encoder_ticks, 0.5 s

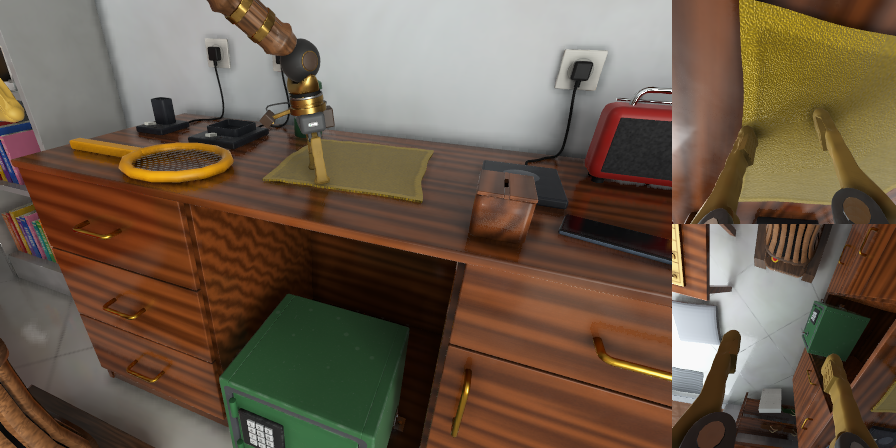R joints 116 5 76 87 116 81 -103, 428 43 976, 0 0 -100, 0 100 0, 100. L joints 108 18 -36 64 43 -44 -24, 518 561 779, 12 8 -99, -55 84 0, 71. Torso joints 320. Camera 821 -99 1043, -32 82 -48, 93 37 1
3372,2105,2912,3037,3372,2968,871,100,3276,2250,1637,2777,2540,1548,1773,71,320

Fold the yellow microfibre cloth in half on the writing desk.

3372,2105,2912,3037,3372,2968,870,100,3404,2177,1712,3075,2559,1729,1664,71,320
